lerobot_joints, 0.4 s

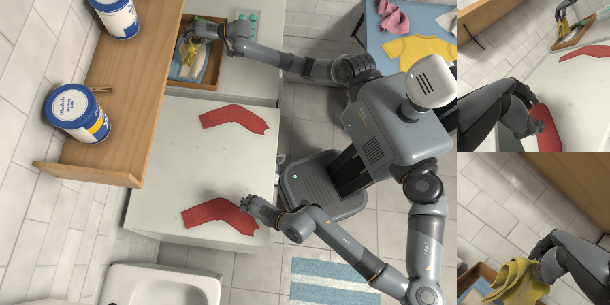R joints 0 35 31 105 19 -43 13, 549 -647 1037, 57 -31 -76, 67 -35 65, 2, tips 13 41 121, 25 59 124, 6 62 125, -13 55 122. L joints 60 75 -66 128 66 -35 23, 544 68 990, 14 -17 -98, -59 78 -22, 34, tips 17 -22 123, 26 -73 125, 6 -72 124, -15 -72 121. Torso joints 637. Base. Camera 692 213 2095, -11 -31 -94, -94 34 0
{"right_j1.pos": 0.1, "right_j2.pos": 35.2, "right_j3.pos": 30.9, "right_j4.pos": 104.7, "right_j5.pos": 19.2, "right_j6.pos": -43.1, "right_j7.pos": 13.2, "right_grip.pos": 3, "right_thumb_x.pos": 12.9, "right_thumb_y.pos": 41.3, "right_thumb_z.pos": 121.1, "right_index_x.pos": 24.6, "right_index_y.pos": 58.7, "right_index_z.pos": 124.2, "right_middle_x.pos": 5.6, "right_middle_y.pos": 61.9, "right_middle_z.pos": 125.4, "right_ring_x.pos": -13.2, "right_ring_y.pos": 54.6, "right_ring_z.pos": 121.7, "left_j1.pos": 60.4, "left_j2.pos": 75.5, "left_j3.pos": -65.9, "left_j4.pos": 127.8, "left_j5.pos": 66.3, "left_j6.pos": -34.8, "left_j7.pos": 22.9, "left_grip.pos": 36, "left_thumb_x.pos": 16.9, "left_thumb_y.pos": -21.7, "left_thumb_z.pos": 123.4, "left_index_x.pos": 25.8, "left_index_y.pos": -72.5, "left_index_z.pos": 125.0, "left_middle_x.pos": 5.6, "left_middle_y.pos": -72.5, "left_middle_z.pos": 124.3, "left_ring_x.pos": -14.9, "left_ring_y.pos": -72.4, "left_ring_z.pos": 120.9, "t1.pos": 636.7, "forward.pos": 0.0, "left.pos": 0.0, "turn_left.pos": 0.0}

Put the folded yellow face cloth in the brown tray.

{"right_j1.pos": 6.7, "right_j2.pos": 36.6, "right_j3.pos": 28.7, "right_j4.pos": 94.1, "right_j5.pos": 18.1, "right_j6.pos": -37.3, "right_j7.pos": 11.9, "right_grip.pos": 0, "right_thumb_x.pos": 19.7, "right_thumb_y.pos": 64.2, "right_thumb_z.pos": 110.8, "right_index_x.pos": 23.6, "right_index_y.pos": 42.0, "right_index_z.pos": 117.2, "right_middle_x.pos": 5.6, "right_middle_y.pos": 49.9, "right_middle_z.pos": 120.1, "right_ring_x.pos": -13.3, "right_ring_y.pos": 53.2, "right_ring_z.pos": 120.8, "left_j1.pos": 60.3, "left_j2.pos": 75.6, "left_j3.pos": -65.8, "left_j4.pos": 127.9, "left_j5.pos": 66.3, "left_j6.pos": -34.8, "left_j7.pos": 22.9, "left_grip.pos": 36, "left_thumb_x.pos": 16.9, "left_thumb_y.pos": -21.6, "left_thumb_z.pos": 123.4, "left_index_x.pos": 26.3, "left_index_y.pos": -72.4, "left_index_z.pos": 125.0, "left_middle_x.pos": 5.6, "left_middle_y.pos": -72.5, "left_middle_z.pos": 124.2, "left_ring_x.pos": -14.8, "left_ring_y.pos": -71.9, "left_ring_z.pos": 121.0, "t1.pos": 636.7, "forward.pos": 0.0, "left.pos": 0.0, "turn_left.pos": 0.0}
